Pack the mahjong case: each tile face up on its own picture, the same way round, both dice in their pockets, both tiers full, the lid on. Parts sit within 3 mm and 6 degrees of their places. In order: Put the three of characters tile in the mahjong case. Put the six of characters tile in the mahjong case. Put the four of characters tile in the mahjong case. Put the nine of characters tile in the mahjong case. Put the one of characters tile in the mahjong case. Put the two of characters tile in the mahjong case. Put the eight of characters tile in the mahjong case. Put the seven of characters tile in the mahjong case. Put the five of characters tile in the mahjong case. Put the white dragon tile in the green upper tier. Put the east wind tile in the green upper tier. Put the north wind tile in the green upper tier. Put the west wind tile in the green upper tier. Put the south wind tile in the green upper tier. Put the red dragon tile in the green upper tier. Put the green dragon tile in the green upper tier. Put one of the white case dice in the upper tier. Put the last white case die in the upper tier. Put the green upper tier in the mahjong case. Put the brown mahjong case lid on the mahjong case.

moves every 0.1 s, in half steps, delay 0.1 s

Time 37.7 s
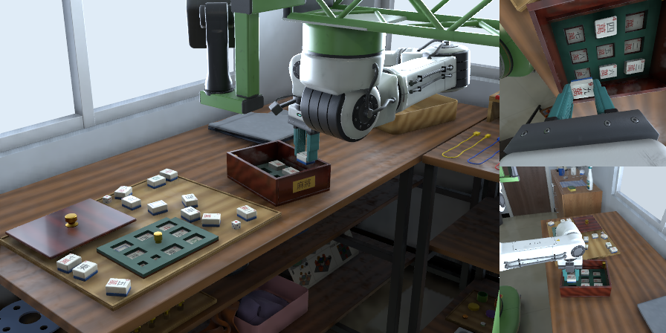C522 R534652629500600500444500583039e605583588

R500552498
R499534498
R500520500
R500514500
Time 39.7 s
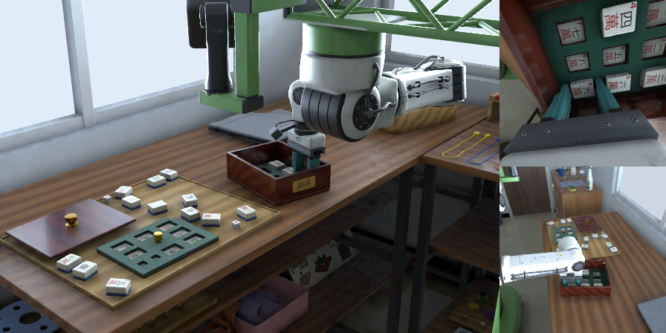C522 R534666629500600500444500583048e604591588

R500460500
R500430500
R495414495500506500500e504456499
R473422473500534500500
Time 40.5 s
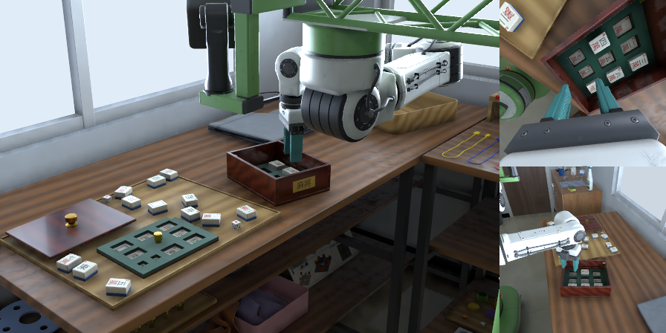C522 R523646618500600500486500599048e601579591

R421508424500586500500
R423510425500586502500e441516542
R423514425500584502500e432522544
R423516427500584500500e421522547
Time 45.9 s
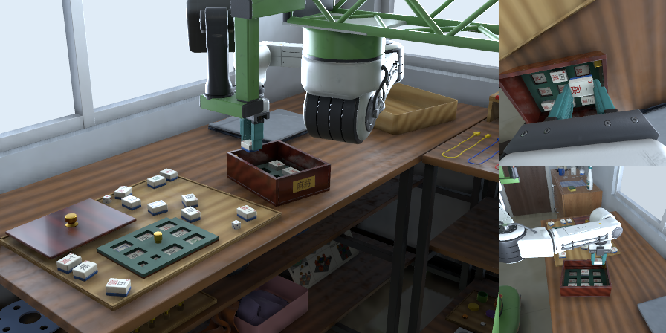C522 R499647643500600500444500583039e574584608

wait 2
R500526500
R500552500
R500566498
R500562498
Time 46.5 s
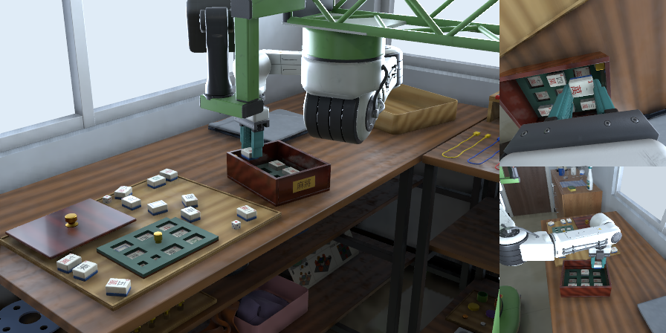C522 R499654643500600500444500583039e573586608

R500550500
R500534500
R502520500
R500514500
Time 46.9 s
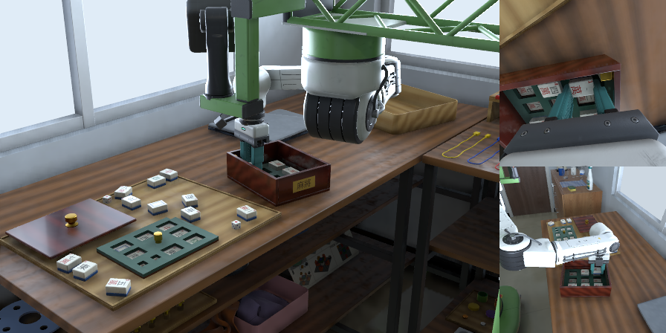C522 R499664642500600500444500583039e573592608

R500508500
R500506500
R500504500
R500504500
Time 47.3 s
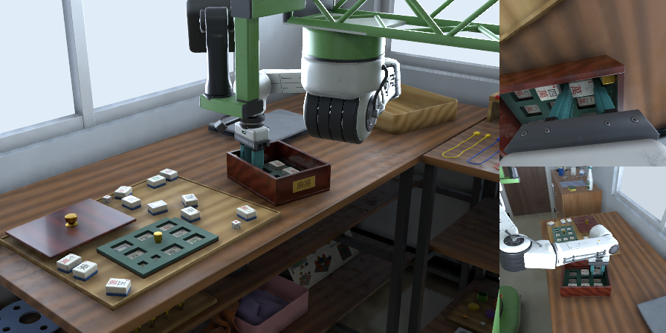C522 R499666643500600500444500583039e573594608

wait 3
R500498498500500500510
R500498498500500500509
hold
hold
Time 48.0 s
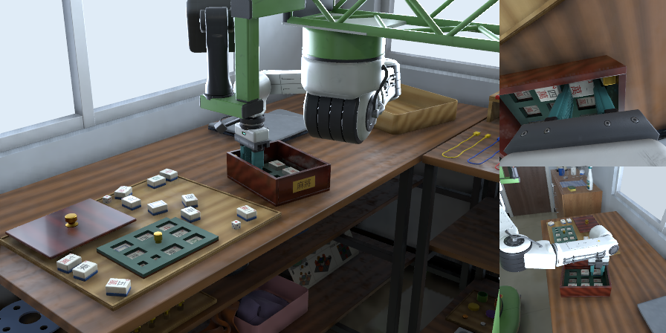C522 R499666642500600500444500583039e573594608

R500500500
hold
hold
hold
R500480500
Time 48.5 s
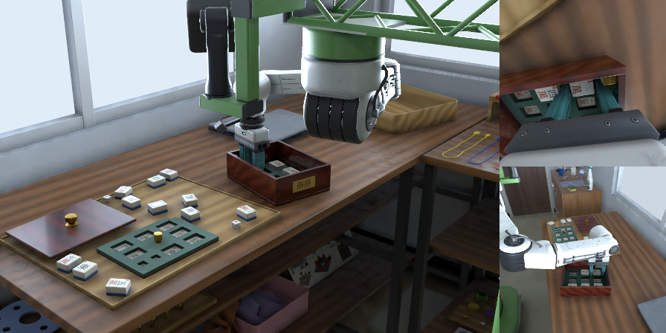C522 R499666642500600500444500583048e573594608

R500456500
R500426500
R499412494
R499422467500498500500
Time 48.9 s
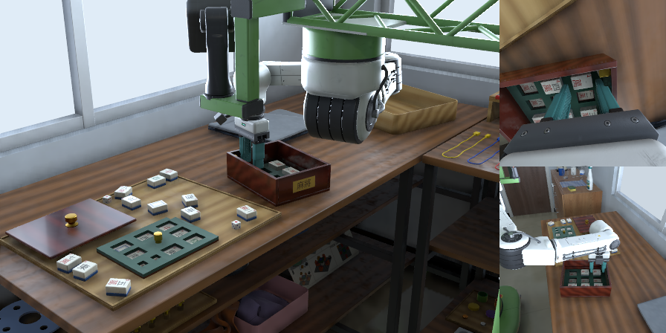C522 R499658643500600500444500583048e573589608

R497448436
R494476402500496500500
R495496382e523498489
R493510371498496500500e518506492
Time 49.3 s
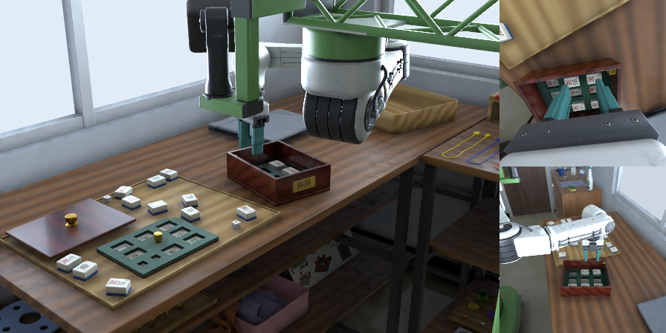C522 R498646630500600500442499582048e577582606

R493516371498496500500e505512497
R493524373498496500500
R494534377500496500500
R493542388500496500500
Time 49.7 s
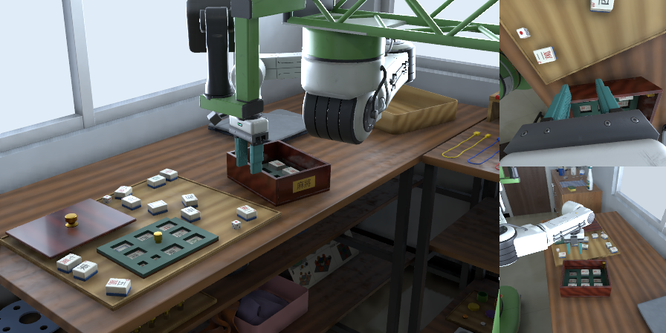C522 R497649604500600500440500580048e579584605

R496544405498496500500
R497540436
R498530465
R499516485
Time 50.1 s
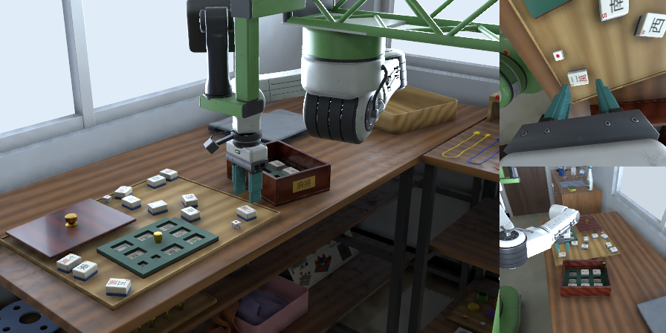C522 R496658584500600500438500579048e575589607

R499506496
hold
hold
hold
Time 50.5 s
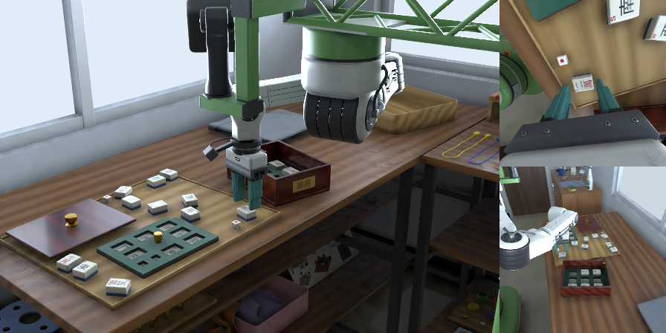C522 R496660582500600500438500579048e574591608

R500508500
R500516500
R500522500
R500522500
R500518500
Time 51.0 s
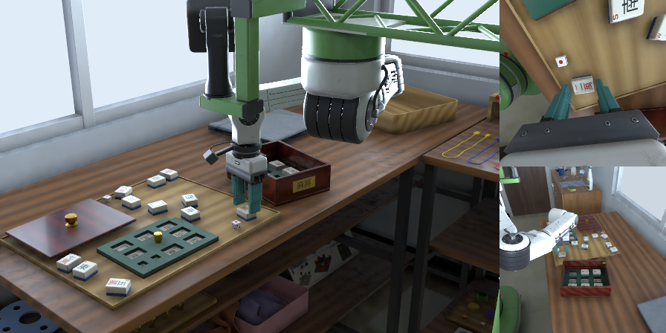C522 R496663582500600500438500579048e574592607

R500516500500500500480
R500510500
R500506500
hold
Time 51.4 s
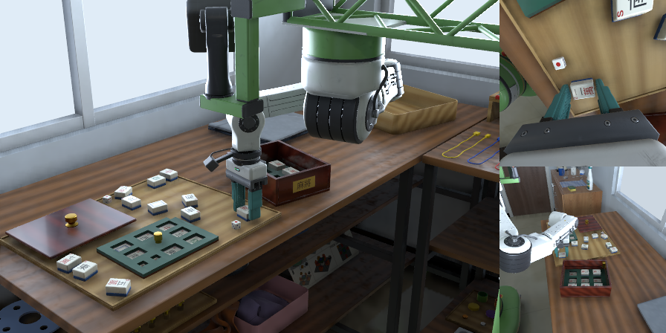C522 R496667582500600500438500579048e574594607

hold
hold
hold
R500486500
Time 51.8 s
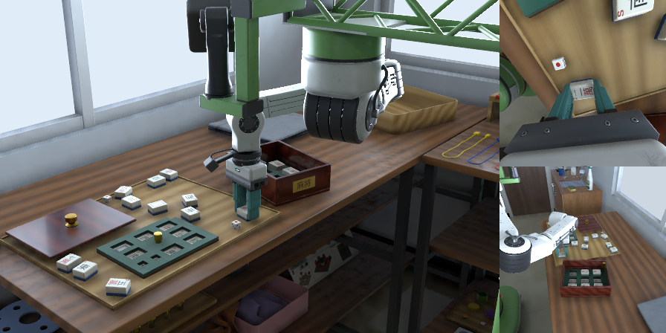C522 R496667582500600500438500579039e574594607

R501468502500506500500e506488499
R503450515500536500500e511482496
R506442528500570500500e522480493
R507440543500592500500e525478491
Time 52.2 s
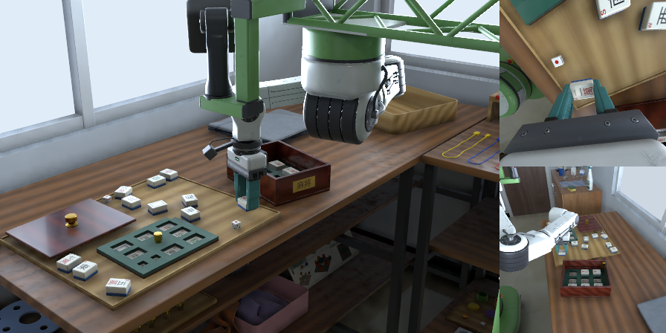C522 R496659584500600500453500588039e575592607

R508444553500598500500
R511448558500598500500
R512452562502598500500
R511466566500598498500
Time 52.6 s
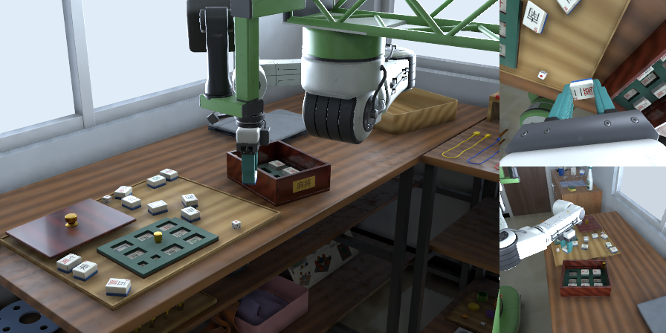C522 R498648595500600500521501598039e580587605

R512480571500598498500
R513490575500598500500
R513496577502600500500e509504496
R512498579502600500500
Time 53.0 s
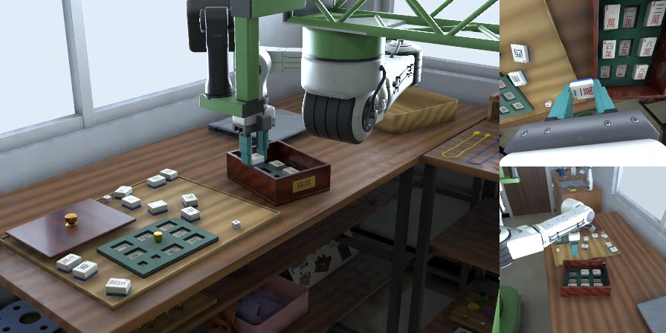C522 R501644611500600499581500559039e583584604

R514498579500598500500
R515498577500598500500
R515500577500598500500
R513498577502598499500
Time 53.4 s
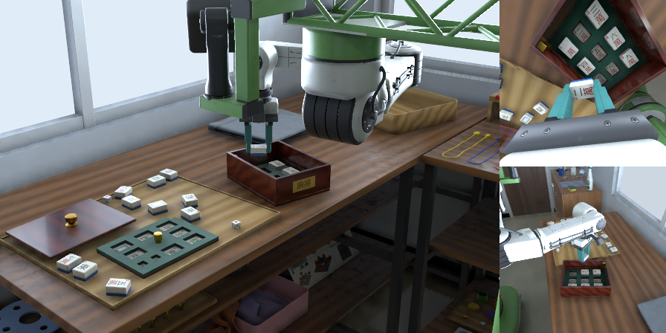C522 R504644627500600499600500491039e583584604

R513498577502598499500
R512502573502590500500
R512508564500580500500
R508514545500554500500
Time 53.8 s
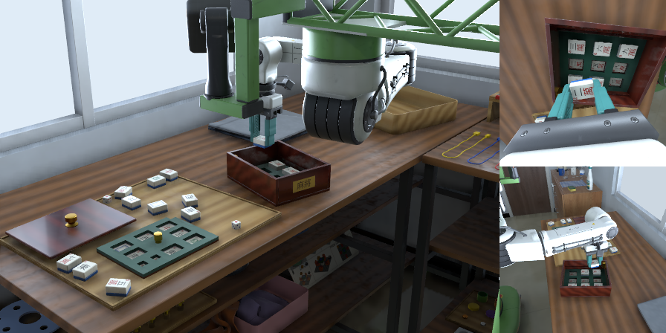C522 R506644643500600500572500430039e580584605

R504516526502528500500
R504510511502510500500
R501504502
hold
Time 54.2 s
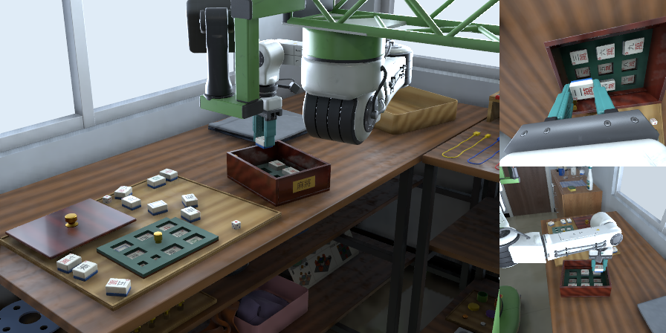C522 R507647648500600500557500417039e578585606

R500500500500500500500
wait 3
R499526498e496522501
R499554498
R500568500
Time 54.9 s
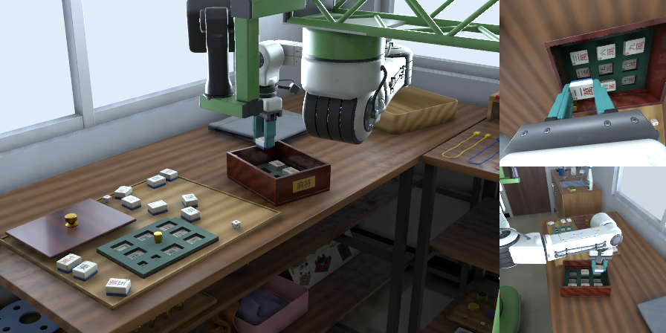C522 R507649648500600500556500417039e578587606

R500564500
R500548500
R500534500
R500520500
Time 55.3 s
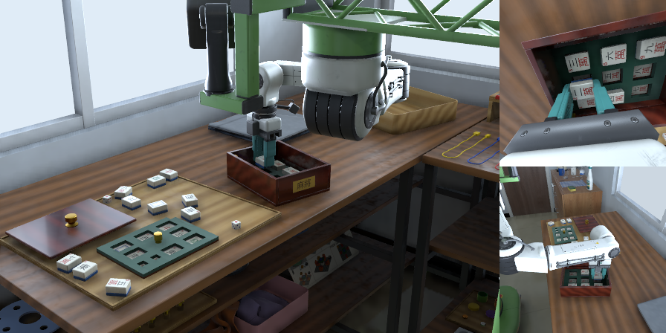C522 R507662648500600500557500418039e577594606

R500512500
R500508500
R500506500
R500506500
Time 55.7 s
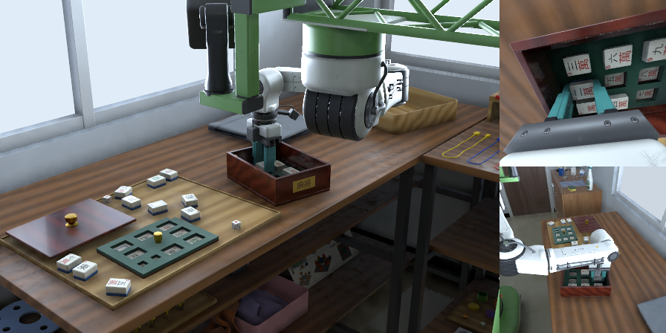C522 R507665648500600500557500418039e577596605

hold
hold
hold
R500500500500500500510
R500500500500500500509
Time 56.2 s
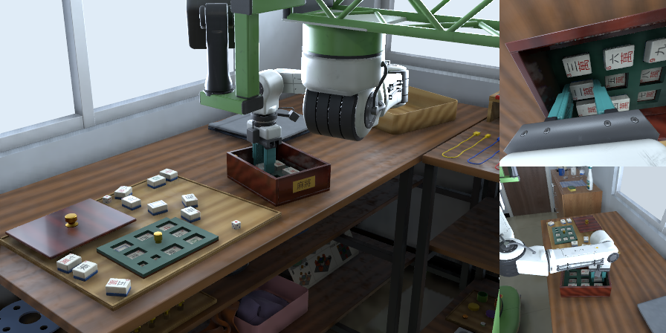C522 R507666648500600500557500418039e577597605

hold
hold
hold
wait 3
R500480498
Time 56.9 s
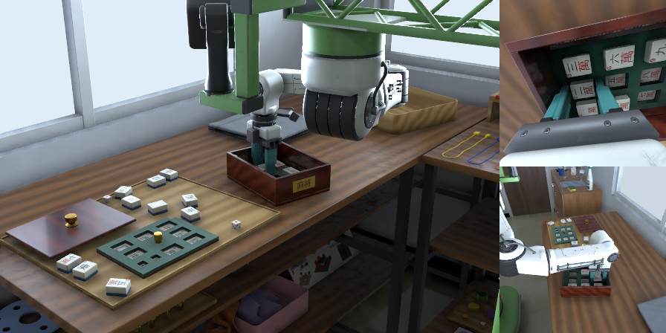C522 R507666648500600500557500418048e577597605

R500456498
R500426500
R494412499500496500500
R468422486500472500500
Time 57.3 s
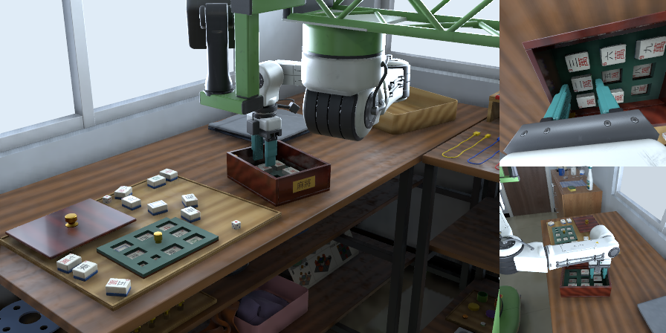C522 R507658648500600500557500418048e578592606

R435448472498444500500
R403480459500424498500
R386500453500416500500
R376512449500410500500
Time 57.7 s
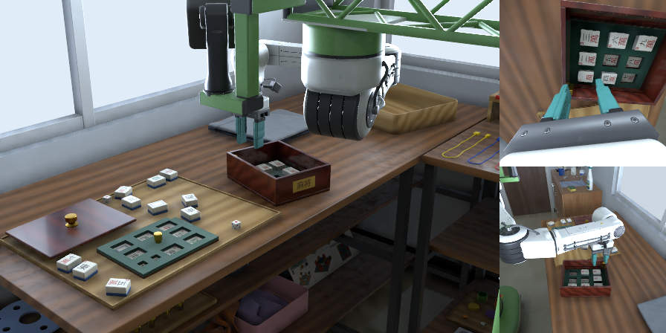C522 R495646643500600500581500442048e570585609

R374516448500410500500
R374518448500410500500
R376518449500410500500
R376518449500410502500
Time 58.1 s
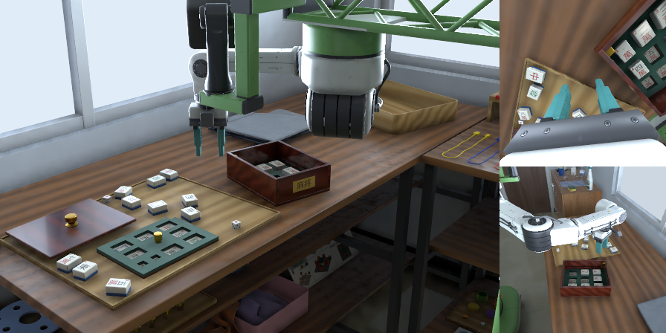C522 R469649632501600500600499503048e549586614

R376518449500410502500
R376518449500410500500
R376518449500410500500
R384520450500416502500
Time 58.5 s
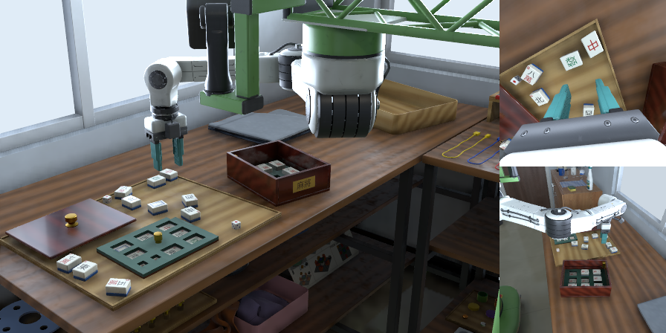C522 R443653621501600500577500564048e524588613

R399522456501426502500
R431524472501448502500
R460524485500472500500
R485516494500490500500
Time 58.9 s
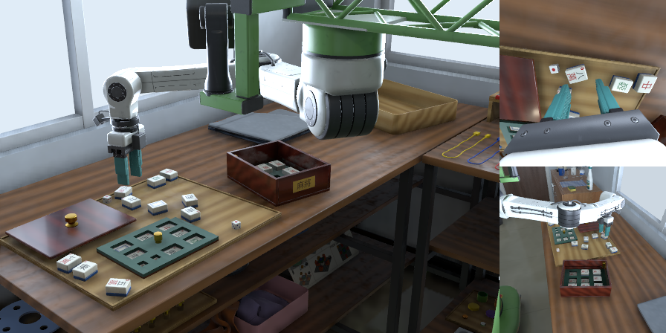C522 R422658612500600500534500594048e504591607

hold
hold
hold
hold
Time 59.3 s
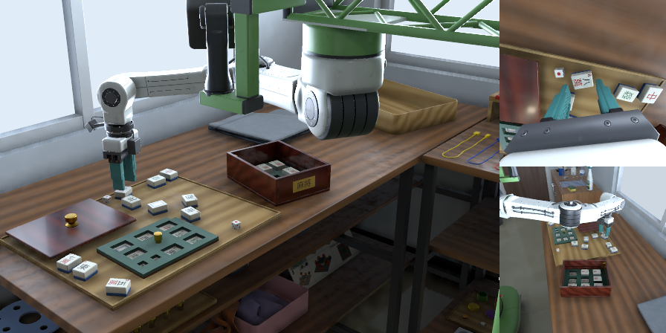C522 R420660611500600500530500595048e501592606

R500508502500498500500
R500516502500496500500
R500522500
R500520500
R500518500
